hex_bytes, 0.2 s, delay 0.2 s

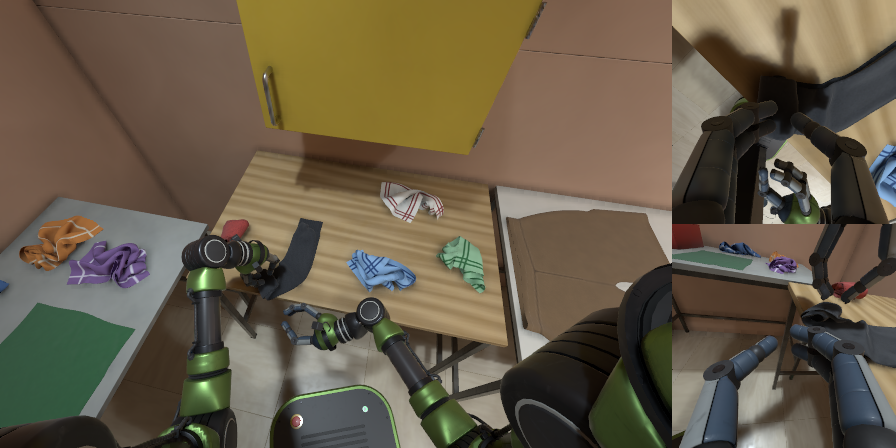R -129 795 246, -92 21 34, 29 -26 92, 14, tips 0 -16 145, 12 15 147, -12 15 147. L -205 758 361, 8 100 6, 80 -10 59, 15, tips 0 16 145, 12 -16 146, -12 -16 146. Base. Head -9 54. Camera 1595, 0 81 58, 100 0 0

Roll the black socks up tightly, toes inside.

800800800800800800E3F8008008008008008008008008007FC7DE817988808801E1B80080E7FD8007EE8028007EF802800800800800800
